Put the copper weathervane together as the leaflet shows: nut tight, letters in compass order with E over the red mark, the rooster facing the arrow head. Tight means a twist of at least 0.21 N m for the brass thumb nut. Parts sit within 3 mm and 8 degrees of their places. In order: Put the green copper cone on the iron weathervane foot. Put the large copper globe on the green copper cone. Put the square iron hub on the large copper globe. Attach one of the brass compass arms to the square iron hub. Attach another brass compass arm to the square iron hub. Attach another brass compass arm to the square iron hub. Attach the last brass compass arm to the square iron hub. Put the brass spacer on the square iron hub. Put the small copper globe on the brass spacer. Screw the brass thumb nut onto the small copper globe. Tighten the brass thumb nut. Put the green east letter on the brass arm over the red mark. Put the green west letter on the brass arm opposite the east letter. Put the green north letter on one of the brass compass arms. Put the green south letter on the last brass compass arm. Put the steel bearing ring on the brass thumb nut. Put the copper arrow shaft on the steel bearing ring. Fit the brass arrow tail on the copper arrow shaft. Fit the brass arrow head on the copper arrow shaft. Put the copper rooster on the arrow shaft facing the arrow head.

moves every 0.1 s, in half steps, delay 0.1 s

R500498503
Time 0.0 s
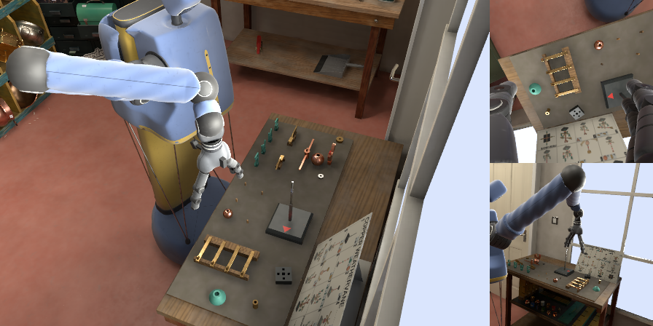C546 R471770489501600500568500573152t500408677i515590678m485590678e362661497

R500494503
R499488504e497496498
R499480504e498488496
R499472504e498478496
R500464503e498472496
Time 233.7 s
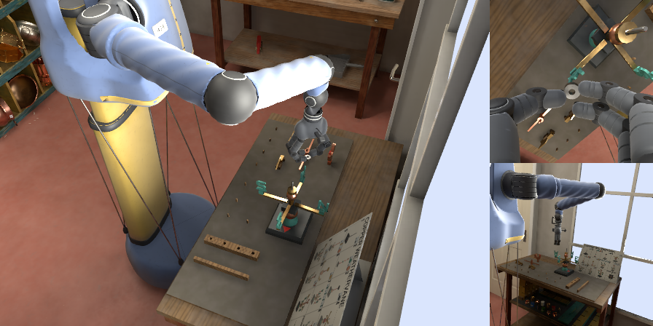C546 R545786536497600499404497472011t500482658i515518660m485512658e484659460

R445456422499490502500e420468446
R448460427499492502500e421468449
R456478437499492502500e438462466
R467500453499494502500e461470482
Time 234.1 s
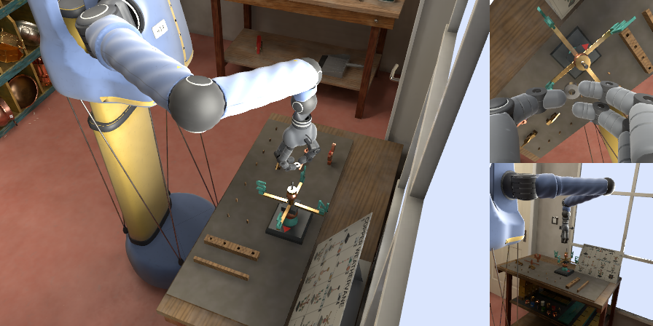C546 R535777518497600499406497465011t500482658i515518660m485512658e467652448

R483524479
R493530495
R499520502
hold
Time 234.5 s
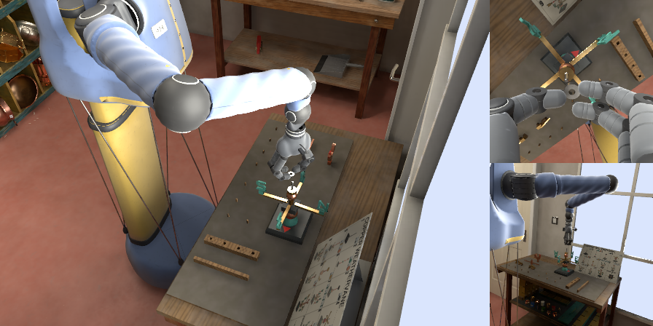C546 R530781512497600499407496462011t500482658i515518660m485512658e462650445

hold
hold
hold
R499498504
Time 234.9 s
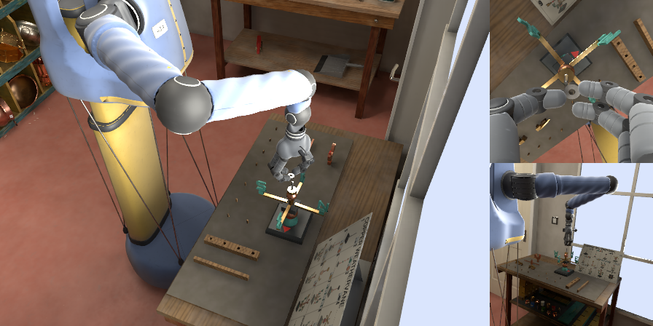C546 R530781511497600498407496462011t500482658i515518660m485512658e462651445

R501498506
R499496504
hold
hold
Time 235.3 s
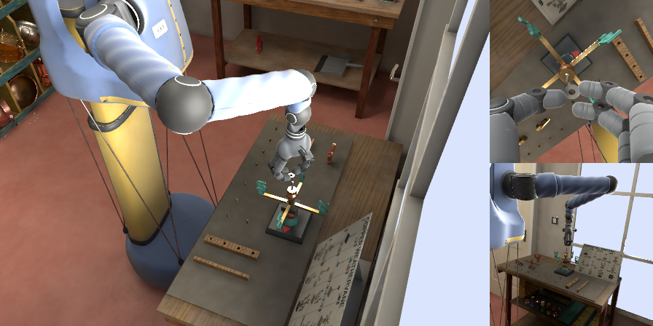C546 R530781512497600498407496462011t500482658i515518660m485512658e462651446

R501508506
R505518506
R507524505
R507522505
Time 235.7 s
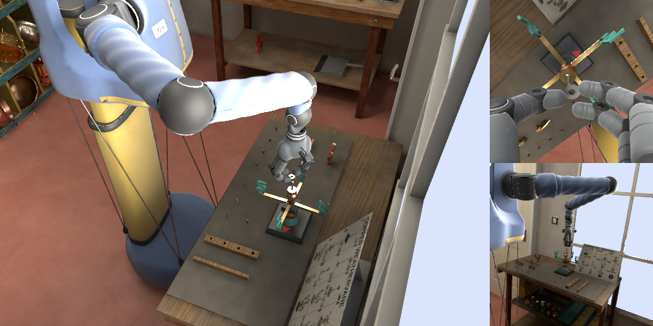C546 R531784512496600498407496462011t500482658i515518660m485512658e464652446

R504516505
R499512504
R498508503
R498506503
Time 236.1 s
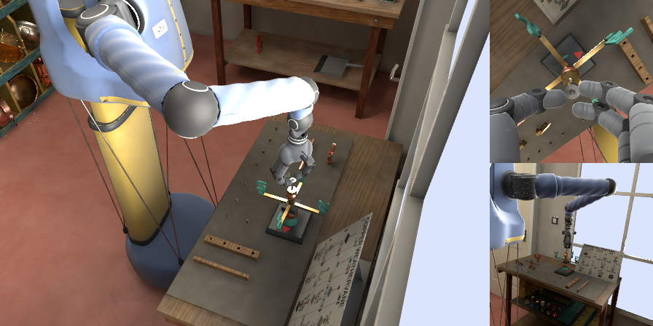C546 R532788512496600498407496462011t500482658i515518660m485512658e465655447

R499506504
R499508504
hold
hold
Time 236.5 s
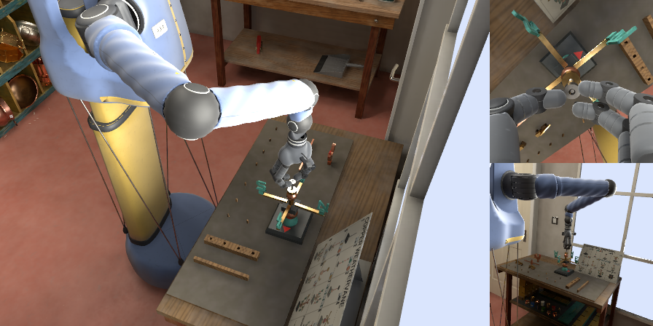C546 R532790512496600498407496462011t500482658i515518660m485512658e466656447

hold
R499512502
R499526502e506512502
R499530502e508514503
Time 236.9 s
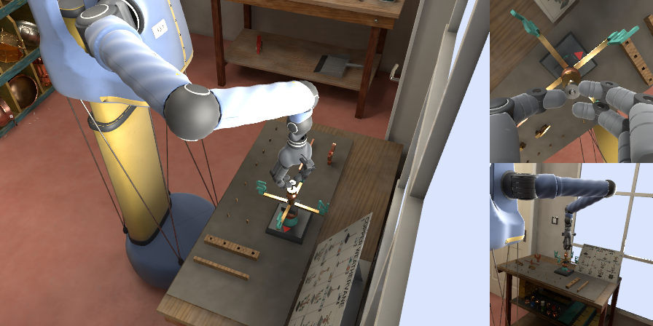C546 R532792512497600498407496462011t500482658i515518660m485512658e466657447

R498524503e504518501
R498518503
R498512503
R498506503500500497500
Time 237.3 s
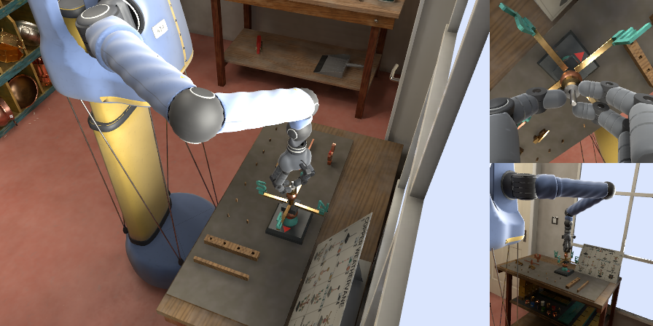C546 R532798512496600498407496462011t500482658i515518660m485512658e468660447

hold
hold
Ri500494498
Rt500499504i500501505m500509508
Rt500473520i500526519m500532521
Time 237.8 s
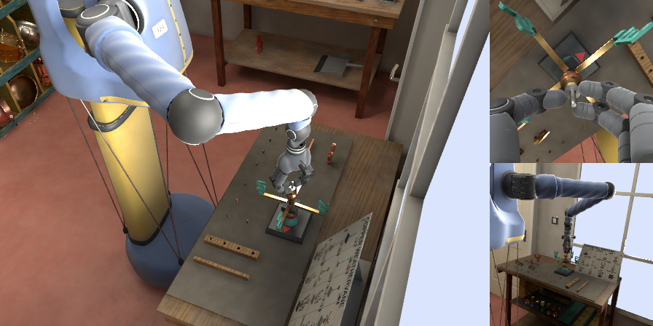C546 R532798512498600498407497462010t500482658i515518660m485512658e467660447

Rt500446522i500548521m500554522
Rt500433518i500565517m500562513
Rt500447505i500568509m500545502
Rt500471496i500558508
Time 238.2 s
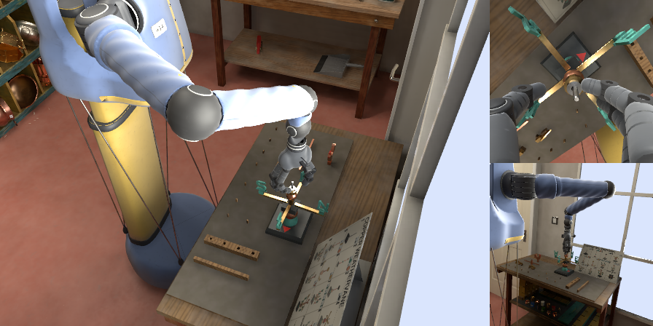C546 R533795513498600498407498462082t500438681i515524673m485561682e468659448

Rt500487496i500563502m500514496
Ri500571496m500508498
Rt500497498i500578491
R481530496t500504500i500507501m500496500
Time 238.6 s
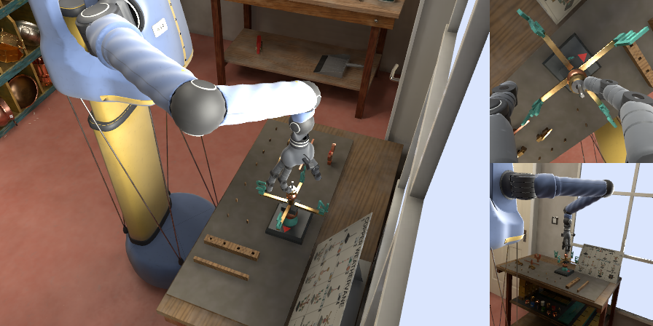C546 R534794513497600496408496462132t500409677i515538683m485588679e469658449

R499472502t500512500i500510496m500488500
R500440507t500515500i500502499
R499418512t500516500i500520495m500490499
R503416520499504502500t500509499m500490499e495454504
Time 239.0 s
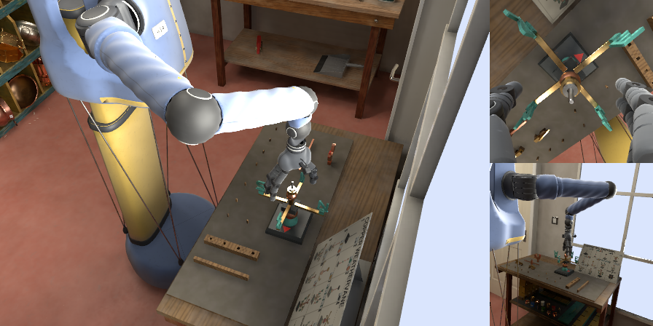C546 R532793511498600498407497462139t500419677i515583681m485579679e466658446

R514452549499512502500t500506500m500489500e530474523
R527496580500520503500t500504500m500488500e560506537
R531526595500524503500t500504500m500488500e576530548
R530534597500526500500t500504500m500488500e575534553
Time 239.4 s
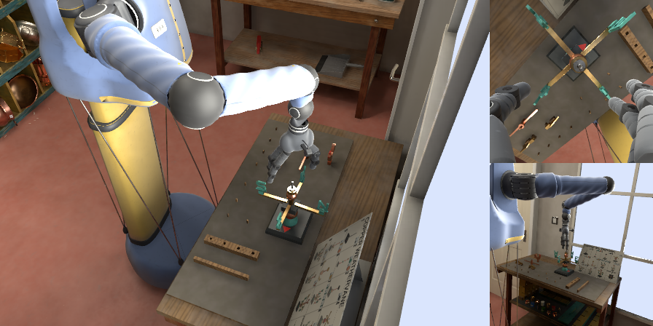C546 R535783522497600499405497470127t500429677i515590678m485567678e471652451

R527538597500526500500t500504500m500488500e571538552
R527536597500526500500t500504500m500488500e568540553
R526536599500524500500t500504500m500488500e570542561
R528536600501524498500t500504500m500488500e566542563
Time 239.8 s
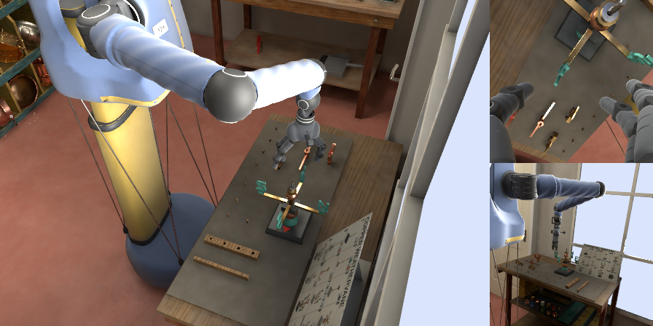C546 R541791542496600499401496489115t500434677i515590678m485553678e487659464

R529538598501524498500t500505500m500488500
R530538597498524499500t500505500m500488500
R529538598500524500500t500505500m500488500
R529536598501526498500t500505500m500495500
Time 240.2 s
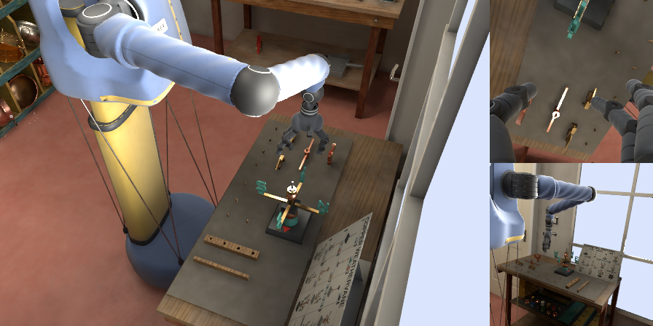C546 R547800563495600500400495507103t500439677i515590678m485539678e502668479

R527538597501526498500t500505500m500495500e548548571
R528538596498524499500t500505500e545546575
R528544593498524499500t500505500e544548580
R523554585500522500500t500505500
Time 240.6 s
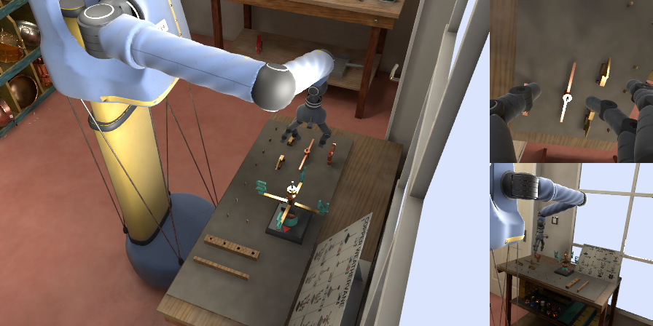C546 R553808583495600501404495526093t500445677i515590678m485532678e512678496

R517568563501516498500t500505500
R512570542501510498500t500510500
R504562522t500511500
R500544507500502497500t500511500
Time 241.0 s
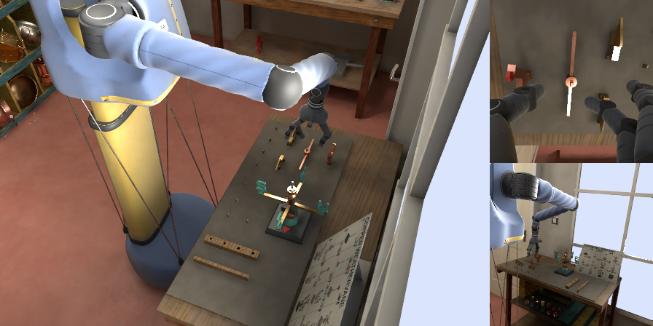C546 R557822597494600501408494538086t500451677i515590678m485531678e518690509

R499522502t500512500
Rt500501500i500497501m500498500
R498498503t500503499i500493501m500496499
Rt500504500i500492500m500499500
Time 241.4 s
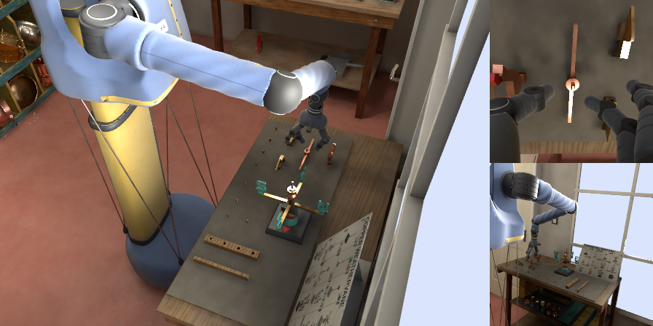C546 R557829598495600501408495539073t500464677i515590678m485531678e518694511

Rt500505500i500490499m500501500
Ri500491499
Ri500490499
R500498500i500489500
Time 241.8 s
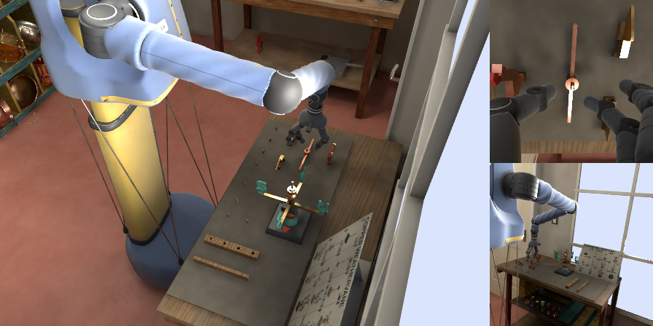C546 R557829598495600501408495539064t500467677i515578678m485530678e518695511

Ri500488500
R499498502i500488500
Ri500488500
Ri500488500
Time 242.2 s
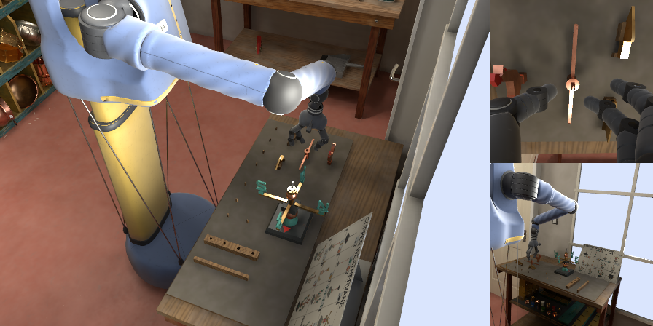C546 R557829598495600501408495539057t500468677i515564678m485530678e518694511

Ri500488500
Ri500488500
Ri500488500
Ri500488500
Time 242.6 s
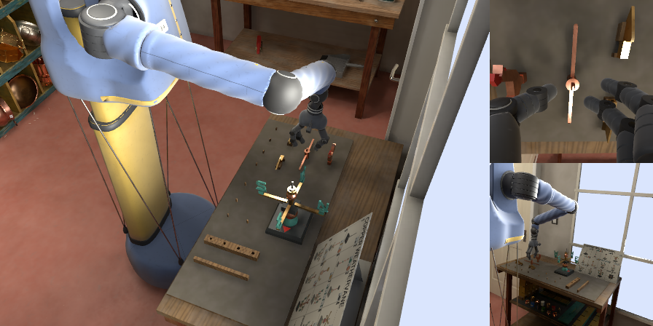C546 R557829598495600501408495539050t500467677i515550678m485530678e518695511

Ri500488500
Ri500488500
Rt500503500i500500499m500499500
R498500503t500501500i500498500m500501500
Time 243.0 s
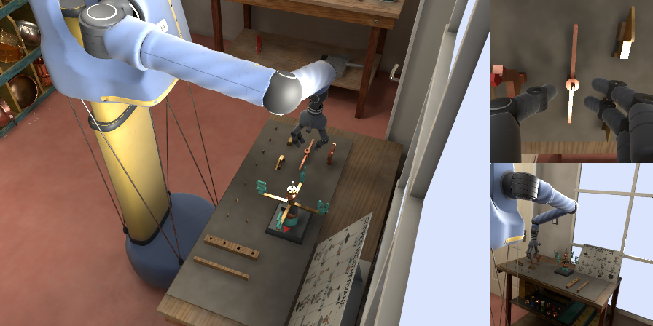C546 R557829598495600501408495539044t500467677i515538678m485530678e518695511

R498514503i500496500
R498530503t500499500m500501500
R498540503503500500500
R499538504
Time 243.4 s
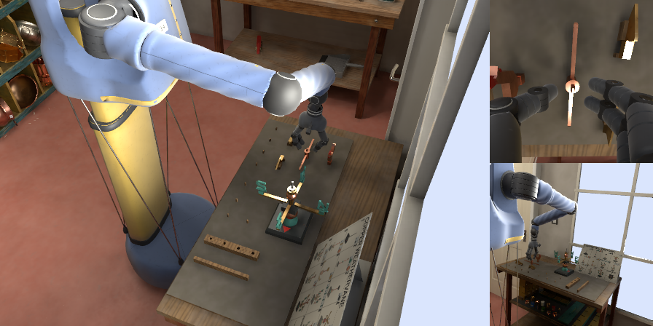C546 R557832598495600501408495539040t500469677i515532678m485531678e518697512

R499534502e500520510
R498530503
R498518503
R499506502
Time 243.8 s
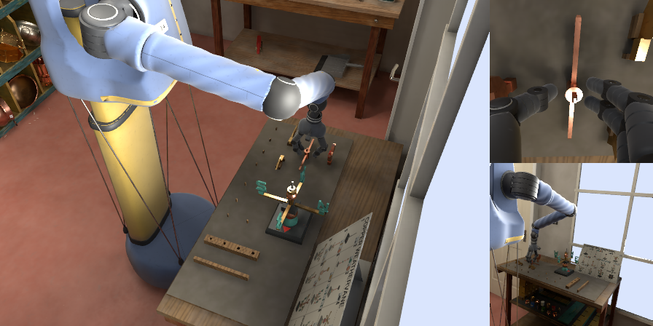C546 R557840598495600502408495539040t500468677i515531678m485531678e517701513

hold
Rt500503500i500498500m500498500
Rt500505500i500495500m500495500
Rt500505500
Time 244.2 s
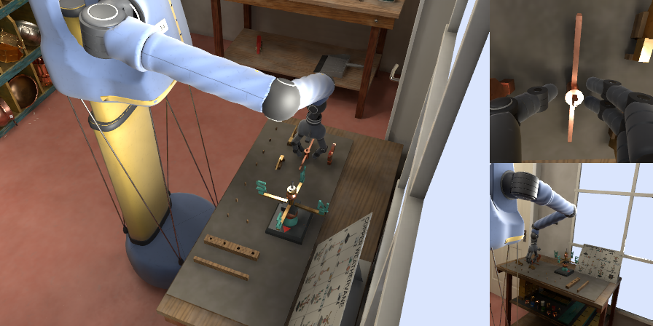C546 R557841598496600503408495539039t500469677i515530678m485531678e517702513

Rt500505500i500495500m500495500
Rt500505500i500495500m500495500
Rt500505500i500495500m500495500
Rt500505500i500495500m500495500
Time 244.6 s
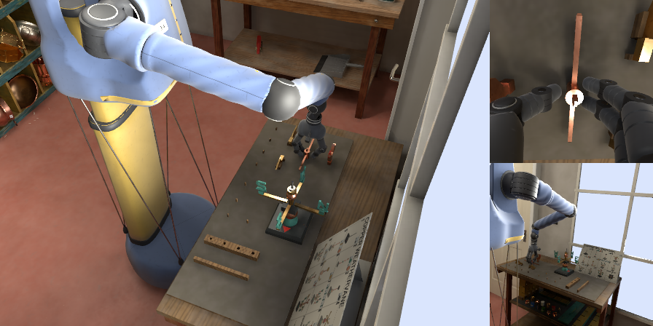C546 R557841598496600503408495539027t500475677i515525678m485525678e517702513

Rt500505500i500495500m500495500
Rt500505500i500495500m500495500
Rt500505500i500495500m500495500
Rt500505500i500495500m500495500
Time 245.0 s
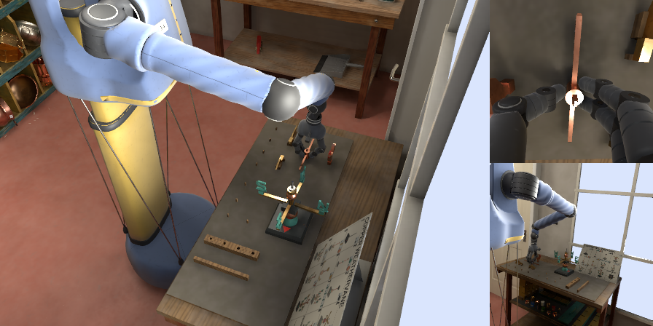C546 R557841598496600503408495539015t500481677i515519678m485519678e517702513

Rt500501500i500495500m500495500
Rt500501500i500499500m500499500
Rt500506497i500496498m500497498
Rt500512495i500493497m500493497
Rt500516493i500489496m500489496
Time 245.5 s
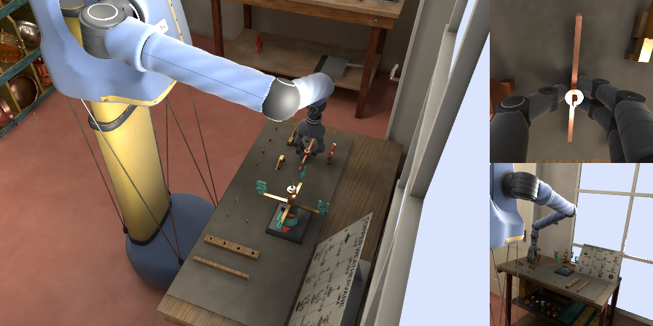C546 R557841598496600503408495539010t500483677i515516678m485516678e517702513

Ri500489496
R498498503m500489496
hold
hold
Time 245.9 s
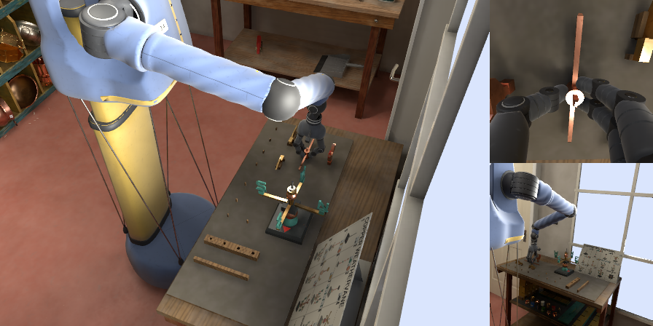C546 R557841598496600503408495539008t500485676i515515678m485515678e517702513

R499478502
R499456502
R499440502
R495438497
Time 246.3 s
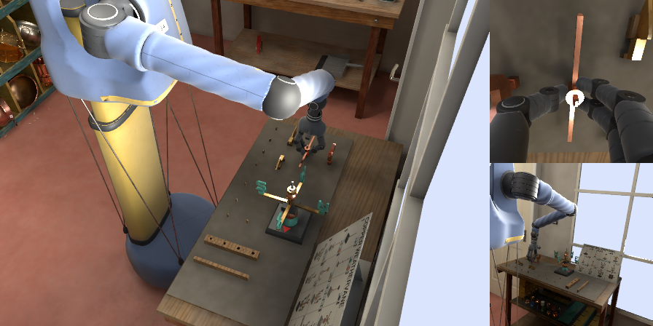C546 R557836598496600503408495539008t500485676i515515678m485515678e517700512

R490432476
R484430450
R477432428
R475436421e466448427
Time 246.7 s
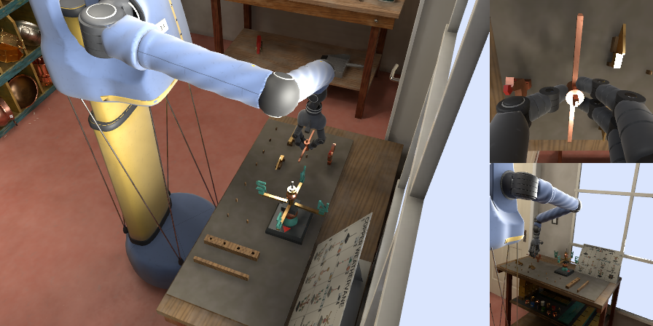C546 R555822591496600502408496539008t500485676i515515678m485515678e515691503

R474436418
R473436417
R473436417
R473438417
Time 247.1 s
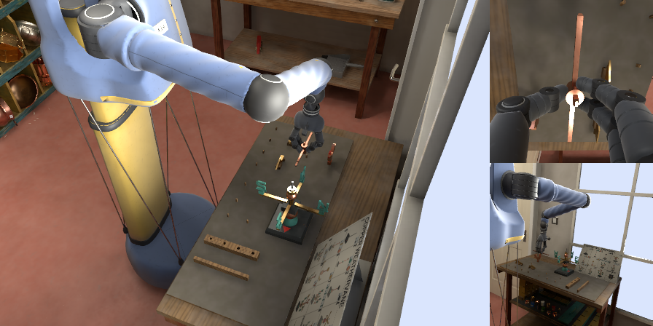C546 R549809572496600503408496539008t500485676i515515678m485515678e506680486

R473438417e445452432
R473438417
R473436417
R471436419
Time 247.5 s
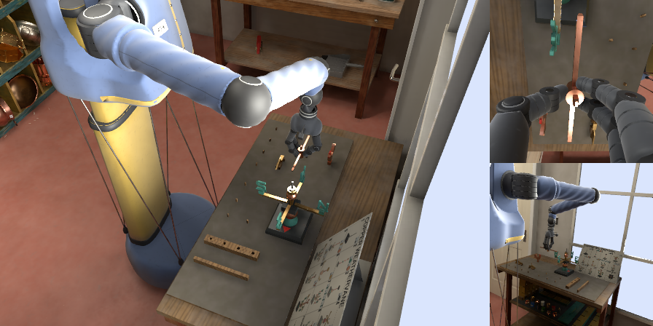C546 R544796554496600503408496539008t500485676i515515678m485515678e494669470

R473436417
R473436417e430458443
R473436417e429458448
R474436418e428460452
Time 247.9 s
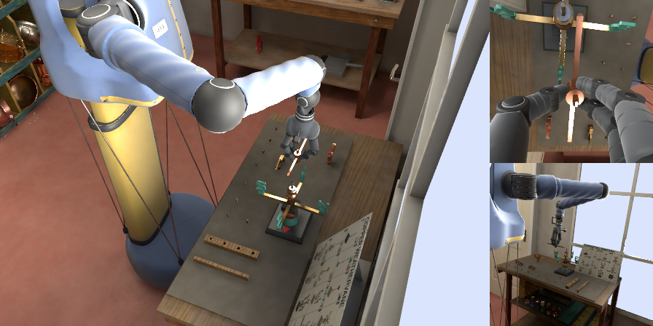C546 R539782535496600503408495539008t500485676i515515678m485515678e480661457

R474436418e424466452
R473440420e427464458
R476458430e439456469
R480482445500498500500e455462483
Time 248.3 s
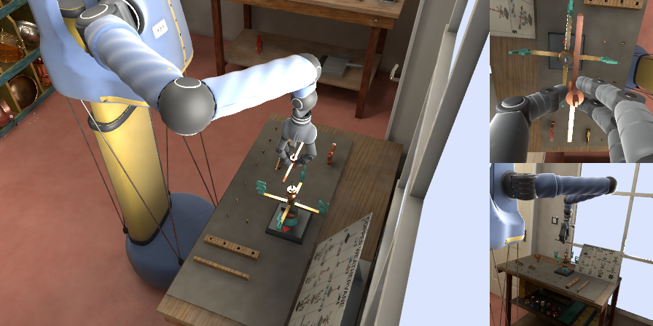C546 R534770517496600503408495539008t500485676i515515678m485515678e464652446

R489510470
R496528492499500502500
R500524503
R500508503
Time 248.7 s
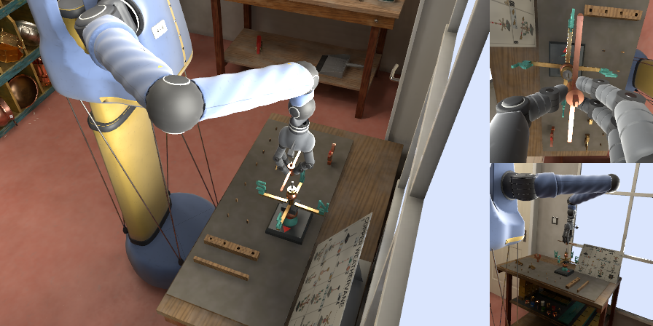C546 R532773511496600503408495538008t500485676i515515678m485515678e458649444

hold
hold
hold
hold
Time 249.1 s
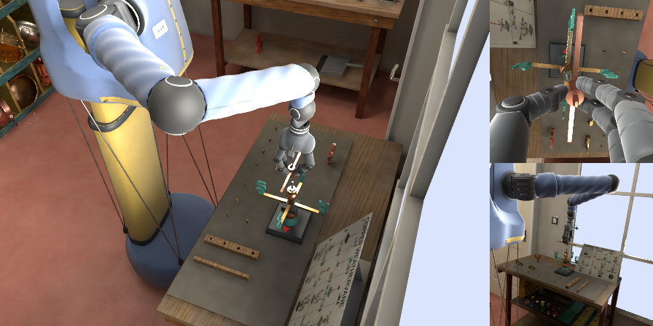C546 R532774511496600503408495538008t500485676i515515678m485515678e459649444

R499496504
hold
hold
hold
R500506503
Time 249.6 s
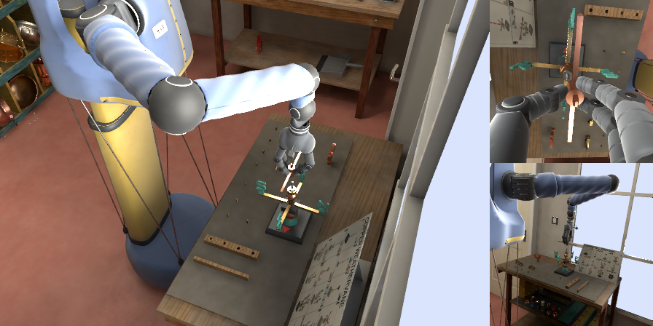C546 R532774511496600503408495538008t500485676i515515678m485515678e459649444

R504518501
R506524499
R506522499499500502500
R504516501
